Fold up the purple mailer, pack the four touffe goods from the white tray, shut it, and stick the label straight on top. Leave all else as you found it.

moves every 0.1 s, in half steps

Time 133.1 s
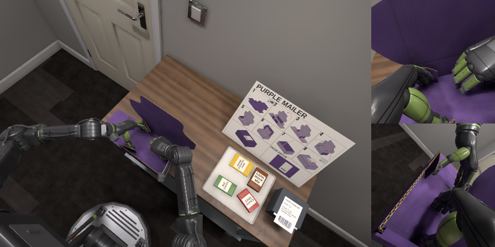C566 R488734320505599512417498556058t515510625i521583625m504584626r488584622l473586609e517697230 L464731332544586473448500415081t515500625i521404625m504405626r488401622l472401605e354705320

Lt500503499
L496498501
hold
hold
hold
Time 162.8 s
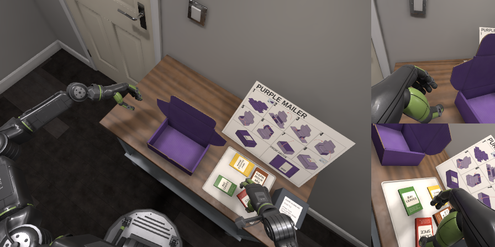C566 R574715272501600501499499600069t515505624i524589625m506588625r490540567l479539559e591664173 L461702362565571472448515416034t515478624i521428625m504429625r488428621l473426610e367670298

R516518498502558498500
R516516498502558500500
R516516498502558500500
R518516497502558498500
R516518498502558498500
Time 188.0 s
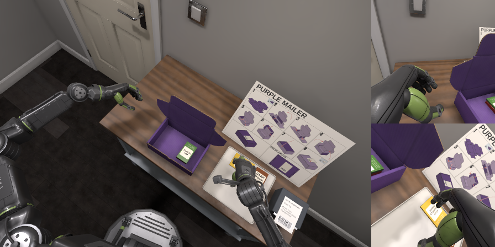C566 R566716295500600501532499595079t515500625i524594626m506593625r490540566l479539559e591683204 L462702362565571473448515416034t515478624i521428625m504429625r488428621l473426610e367670298

R550528537500536498500
R552530549502530498500e488516542
R546526550502522498500e489512538
R536520537502516498500
R521512521502510500500
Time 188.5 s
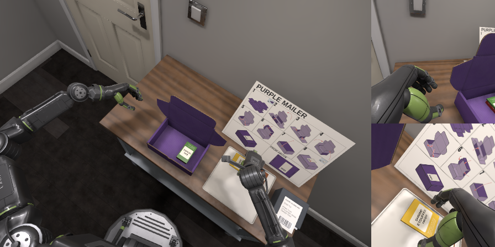C566 R579724307501600501555499583079t515500625i524594626m506593625r490540566l479539559e588687213 L462702362565571472448515416034t515478624i521428625m504429625r488428621l473426610e367670298

R507504507502504500500
hold
R500498498
hold
hold
R500508500
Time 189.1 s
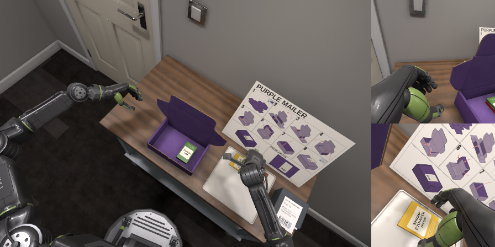C566 R580725309501600501557498582079t515500625i524594626m506593625r490540566l479539559e588688214 L462702362565571473448515416034t515478624i521428625m504429625r488428621l473426610e367670298

R500520500
R498530500
R498532498
R497524496
R497514492
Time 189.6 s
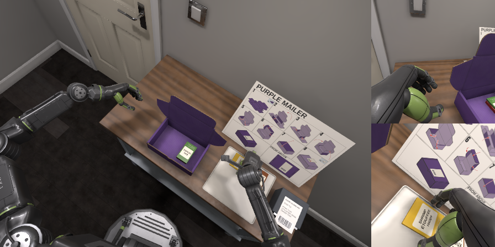C566 R580732309501600501557498582079t515500625i524594626m506593625r490540566l479539559e587691214 L462702362565571472448515416034t515478624i521428625m504429625r488428621l473426610e367670298

R494506489
R492500487
R490500485
R492500487
R495498491i499499500
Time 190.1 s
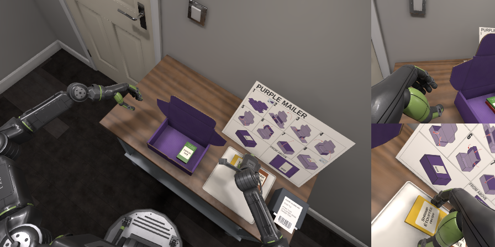C566 R578734306501600502557498582079t515500625i524594626m506594625r490540566l479539559e587691211 L462702362565571472448515416034t515478624i521428625m504429625r488428621l473426610e367670298

R497500494
R502502500
R502504502
R502506502
R500508500
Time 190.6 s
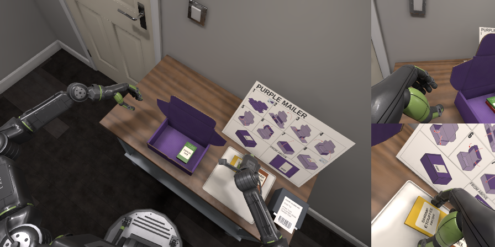C566 R578735306501600501557498582079t515500625i523594626m506594625r490540566l479539559e587691211 L462702362565571473448515416034t515478624i521428625m504429625r488428621l473426610e367670298

hold
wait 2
R500500498
R500498498t500505500i500496500m500494500
R500498500t500511500i500490500m500489500
R502498502t500511500i500490500
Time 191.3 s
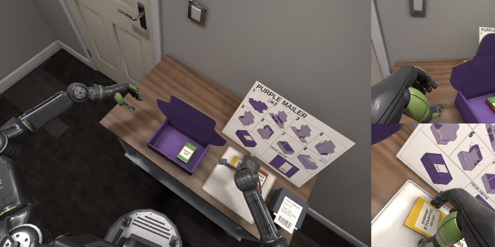C566 R578735307501600501557498582072t515503625i523590626m506589625r490540566l479539559e587691212 L462702362565571472448515416034t515478624i521428625m504429625r488428621l473426610e367670298

Rt500503500i501500500m500499500
R502500502t500507500i500501500m500499500r500501498l500500498
Rt500512500i500498500m500497499r500500497
Rt500511500l501500497
Rt501512500i500494500m500493499r500500497
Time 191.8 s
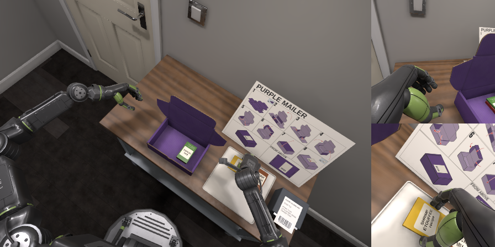C566 R579735307501600501557498582066t515506624i524587626m506587625r490540564l479539557e587691212 L462702362565571473448515416034t515478624i521428625m504429625r488428621l473426610e367670298

R500498498r500500497l501501498
R500494498r500500497l500500498
R500488498i499494500r500500497l500500498
R500476498
R502464498r500501497l500501498
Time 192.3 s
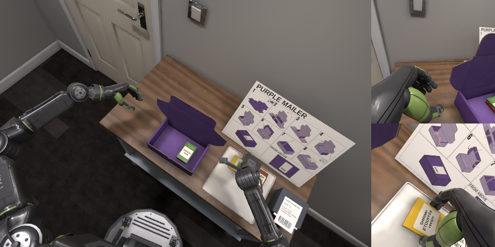C566 R579732307501600501557498582065t515507625i523586626m506586625r490540560l479540554e587691212 L462702362565571472448515416034t515478624i521428625m504429625r488428621l473426610e367670298

R500460498
R500466498
R500480498i500495500r500501498l500501498
hold
hold
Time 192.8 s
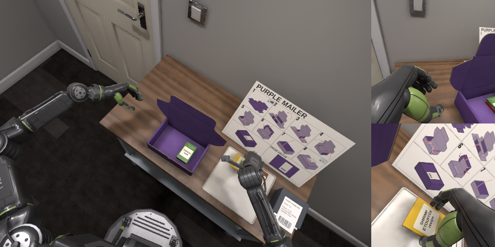C566 R579726307501600501557498582065t515507625i524586626m506586625r490541557l478541552e588689213 L462702362565571473448515416034t515478624i521428625m504429625r488428621l473426610e367670298

Rr499501499
hold
hold
L498498498
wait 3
R492486489
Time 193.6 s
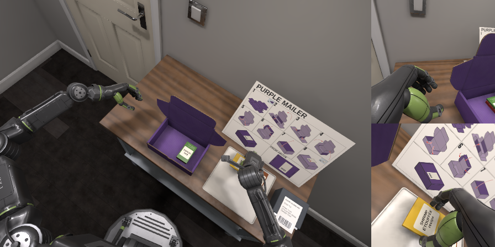C566 R579726307501600501557498582065t515507625i524586626m506586625r490542556l478542551e588689213 L461702362565571472448515416034t515478624i521428625m504429625r488428621l473426610e367670298

R482472476
R463464457e510482482
R447464443500498500500e511480476
R441468442500494500500
R442472450500486500500
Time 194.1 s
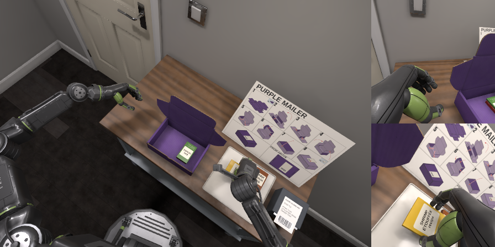C566 R568718296502600502555498584065t515507625i524586626m506586625r490542556l478542551e590685207 L461702362565571473448515416034t515478624i521428625m504429625r488428621l473426610e367670298

R452482473498466502500
R461488498498448502500
R467490509498440502500
R469490513498438502500
R470492515500438502500
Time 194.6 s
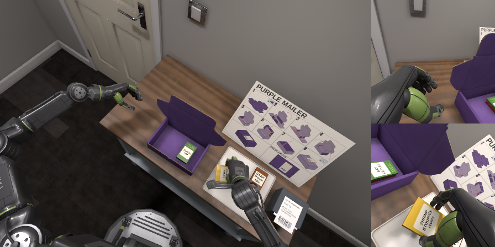C566 R557714294500600501511499599065t515507625i524586626m506586625r490542556l478542551e591682204 L461702362565571472448515416034t515478624i521428625m504429625r488428621l473426610e367670298

R469492513500436502500
R468492513500436500500
R469490513500436500500
R469492513498436500500
R469492513500436502500
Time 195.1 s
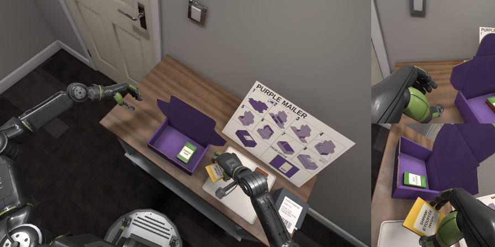C566 R548712299500600501453499588065t515507625i524586626m506586625r490542556l478542551e590683210 L461702362565571473448515416034t515478624i521428625m504429625r488428621l473426610e367670298

R468492515500436502500
R466492515500440500500
R455492527500454500500
R441496541500468500500
R427498555500484500500e460502583
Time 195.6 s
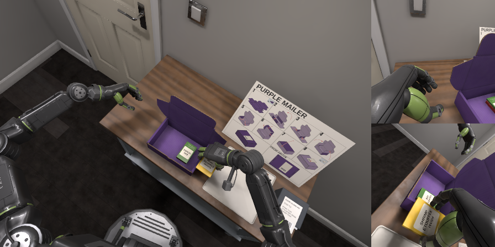C566 R537711306498600501417498556065t515507625i524586626m506586625r490542556l478542551e584686228 L461702362565571473448515416034t515478624i521428625m504429625r488428621l473426610e367670298

R418500563e453498582
R422510560
R433524550502500500500
R456546531
R480562513t499512500r500501500 L501496496
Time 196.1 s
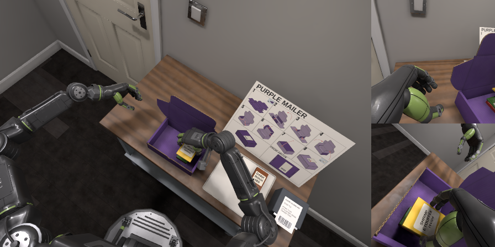C566 R518717321499600500416499554065t515507625i524586626m506586625r490542556l478542551e572688245 L461702362565571472448515416034t515478624i521428625m504429625r488428621l473426610e367670298

R494560503
R500546498
R501530496
R502516498
R502506498
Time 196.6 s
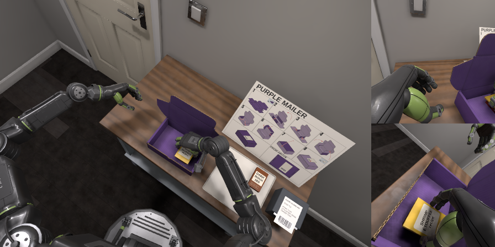C566 R517729322498600501416498554065t514507625i524586626m506587625r490543556l478542551e570694243 L461702362565571473448515416034t515478624i521428625m504429625r488428621l473426610e367670298

Rt501512500
hold
hold
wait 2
L504498497
hold
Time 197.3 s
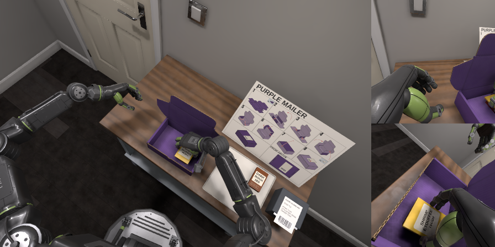C566 R517729322498600501416498554065t514506625i524586626m506587625r490543556l478542551e570694243 L461702362565571472448515416034t515478624i521428625m504429625r488428621l473426610e367670298

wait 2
Rt501506500i500497500m500497500
Rt499500500i500500501m500499500
Rt500498500i500502500m500502500
Rt500496500i500504500m500504500
Rt500494500i500507499m500508500r500499502l500499501
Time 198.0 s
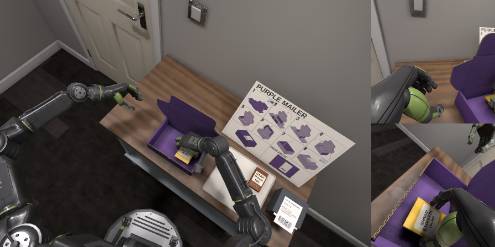C566 R517729322498600501416498554070t514504625i524589626m506589625r490543556l478542551e570694243 L461702362565571472448515416034t515478624i521428625m504429625r488428621l473426610e367670298

Rr500498504l500499504
Rt500497500m500504500r500499503l500499503
Ri500501500r500499506l501499505
Rl500500503
Rr500499505l500500503
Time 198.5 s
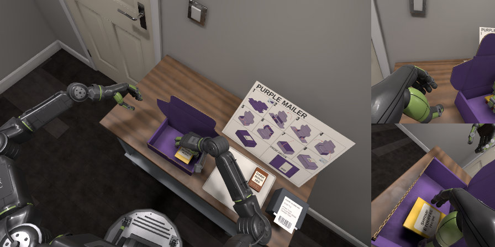C566 R517729322498600501416498554081t514499625i524594625m506595625r490541563l478540556e570694243 L461702362565571472448515416034t515478624i521428625m504429625r488428621l473426610e367670298

R502492498l500500502
R502480498r500500502
R502458498
R503432495r500500501l501500501
R516424486500502500500t501503500i500496500m500495500l501499501
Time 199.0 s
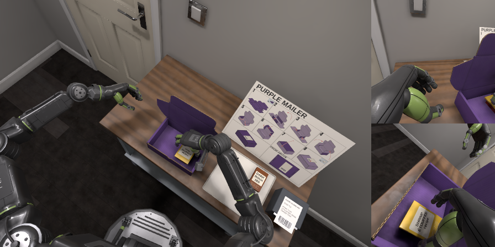C566 R517720322498600501416498554081t514499625i524594625m506595625r490540566l478540559e571690244 L461702362565571472448515416034t515478624i521428625m504429625r488428621l473426610e367670298

R539440466500504498500e535466477
R563462448500508498500t500503500m500496500 L501496496
R580478436498510500500t500501500
R587490433498508500500t500506500i500496500m500497500r500500498l500500499
R592498436498506498500t500501500i500499500m500499500r500500499l500500501
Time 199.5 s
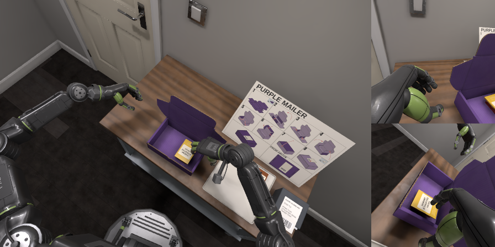C566 R532711310500600501420499559073t515502625i524590625m506590625r490540566l479539559e583685229 L461702362565571472448515416034t515478624i521428625m504429625r488428621l473426610e367670298

R593502442t500505500i500497500m500497500r500500499l500500499
R597508447498498500500t500498499i500502500m500502500r500500501l500500501
R598510451
R600512451498496500500t500497500m500502500
R600512451
